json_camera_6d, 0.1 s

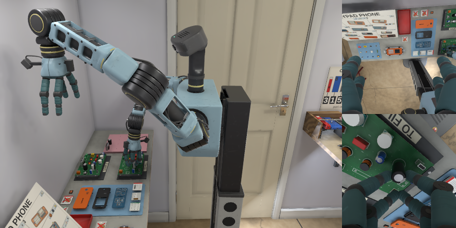R -200 246 1327, -14 95 28, 64 30 -70, 17, tips 18 -17 131, 19 16 131, -19 5 131, -19 -6 131. L -317 -36 770, 1 91 41, 5 -41 91, 112, tips 19 66 131, 19 -66 131, -19 -66 131, -19 66 131. Base. Camera 813, 0 -91 -41
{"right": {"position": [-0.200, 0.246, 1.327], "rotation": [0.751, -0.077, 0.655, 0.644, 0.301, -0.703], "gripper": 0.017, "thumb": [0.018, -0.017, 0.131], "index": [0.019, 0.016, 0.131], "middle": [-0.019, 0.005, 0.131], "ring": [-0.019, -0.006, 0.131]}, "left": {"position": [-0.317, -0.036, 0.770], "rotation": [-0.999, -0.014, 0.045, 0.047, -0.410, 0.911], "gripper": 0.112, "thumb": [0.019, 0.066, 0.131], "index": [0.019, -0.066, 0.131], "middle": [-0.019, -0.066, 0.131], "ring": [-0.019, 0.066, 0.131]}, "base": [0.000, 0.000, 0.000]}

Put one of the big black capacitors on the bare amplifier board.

{"right": {"position": [-0.199, 0.248, 1.328], "rotation": [0.753, -0.081, 0.653, 0.644, 0.288, -0.708], "gripper": 0.002, "thumb": [0.018, -0.010, 0.128], "index": [0.019, 0.003, 0.126], "middle": [-0.019, -0.006, 0.126], "ring": [-0.019, 0.005, 0.126]}, "left": {"position": [-0.317, -0.036, 0.770], "rotation": [-0.999, -0.015, 0.045, 0.047, -0.410, 0.911], "gripper": 0.112, "thumb": [0.019, 0.066, 0.131], "index": [0.019, -0.066, 0.131], "middle": [-0.019, -0.066, 0.131], "ring": [-0.019, 0.066, 0.131]}, "base": [0.000, 0.000, 0.000]}
